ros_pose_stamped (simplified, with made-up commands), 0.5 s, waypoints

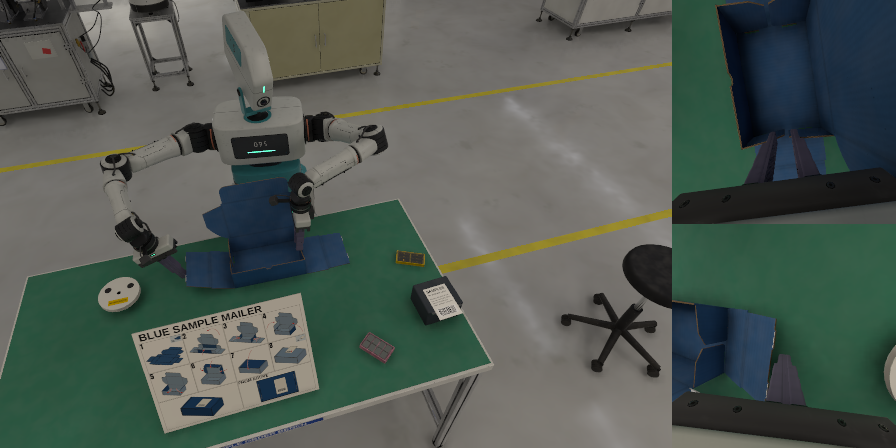R 518 -296 37, -4 34 -94, 11 -93 -34, 0. L 471 104 78, 3 -11 -99, -99 -11 -2, 26. Base. Camera 1448 128 1182, -69 8 -72, 12 99 -1
right_pose: {position: {x: 0.5179, y: -0.2963, z: 0.0371}, orientation: {x: -0.983, y: -0.058, z: 0.011, w: 0.173}}
right_gripper: {position: 0.0000}
left_pose: {position: {x: 0.4706, y: 0.1042, z: 0.0779}, orientation: {x: 0.743, y: -0.667, z: 0.045, w: 0.030}}
left_gripper: {position: 0.0259}
base: {forward: 0.0000, left: 0.0000, turn_left: 0.000}

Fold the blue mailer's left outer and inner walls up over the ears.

right_pose: {position: {x: 0.5189, y: -0.2961, z: 0.0357}, orientation: {x: -0.983, y: -0.058, z: 0.012, w: 0.173}}
left_pose: {position: {x: 0.4700, y: 0.1047, z: 0.0544}, orientation: {x: 0.742, y: -0.668, z: 0.038, w: 0.034}}
left_gripper: {position: 0.0282}
base: {forward: 0.0000, left: 0.0001, turn_left: 0.000}
